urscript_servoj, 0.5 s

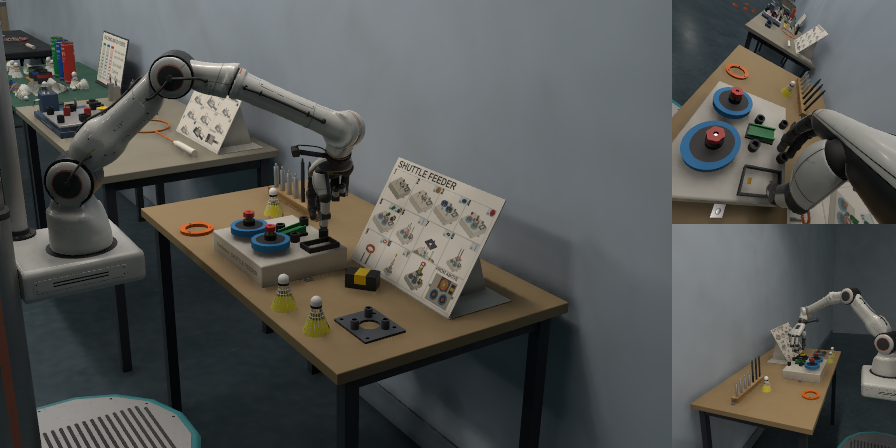R joints 31 40 74 6 94 -140, 626 -207 136, -5 -3 -100, 33 94 -4, 57, tips 22 27 177, 34 106 178, 9 106 178, -14 58 92, -30 56 83. Torso joints 444. Base. Camera -409 -1990 875, 49 80 -35, 86 -52 0
servoj([0.5413, 0.6911, 1.2960, 0.1009, 1.6437, -2.4454])
rq_move(148)
set_thumb([0.022, 0.027, 0.177])
set_index([0.034, 0.106, 0.178])
set_middle([0.009, 0.106, 0.178])
set_ring([-0.014, 0.058, 0.092])
set_little([-0.030, 0.056, 0.083])
set_torso([0.444])
set_base([0.000, 0.000, 0.0000])

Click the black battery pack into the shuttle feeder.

servoj([0.6938, 0.7839, 1.1920, 0.2262, 1.4904, -2.2522])
set_index([0.034, 0.105, 0.178])
set_ring([-0.014, 0.057, 0.093])
set_little([-0.030, 0.056, 0.084])
set_base([0.000, 0.000, -0.0001])
